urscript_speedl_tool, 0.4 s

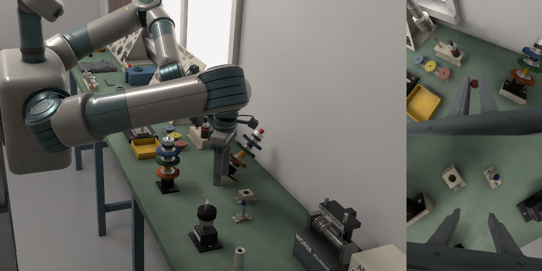R 93 771 1338, 0 100 0, -34 0 -94, 62. L 13 692 1585, 33 79 51, 84 0 -54, 17. Base. Camera 1730, 2 43 90, 100 -5 0

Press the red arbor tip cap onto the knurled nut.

speedl(in_tool([0.000, 0.001, 0.000, 0.00, 0.00, 0.00]), a=5) # right
rq_move(132) # right
speedl(in_tool([-0.142, 0.005, -0.175, -0.22, 0.00, 0.28]), a=5) # left
rq_move(255) # left
set_base([0.000, 0.000, 0.000])
